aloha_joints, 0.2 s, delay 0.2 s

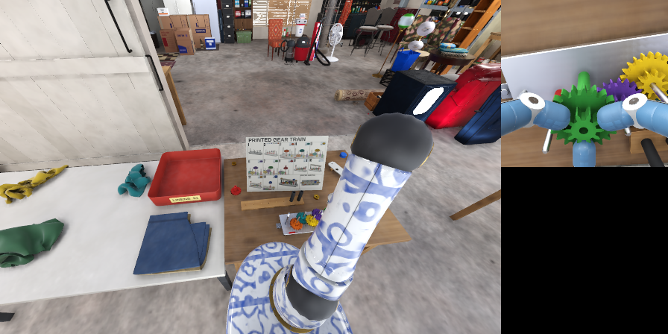R joints 31 23 -15 127 15 30 -109, 328 -248 102, 4 0 -100, 62 78 3, 24, tips 0 -21 132, 17 10 131, -17 10 132. Torso joints 595. Base. Camera 19 142 779, 68 -8 -73, -11 -99 0
[0.542, 0.398, -0.254, 2.218, 0.255, 0.521, -1.896, 0.17, 0.000, -0.021, 0.132, 0.017, 0.010, 0.131, -0.017, 0.010, 0.132, 0.595, 0.000, 0.000, 0.000]

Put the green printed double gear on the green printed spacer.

[0.551, 0.417, -0.244, 2.219, 0.266, 0.501, -1.906, 0.06, 0.000, -0.015, 0.128, 0.009, 0.005, 0.126, -0.008, 0.004, 0.125, 0.595, 0.000, 0.000, 0.000]
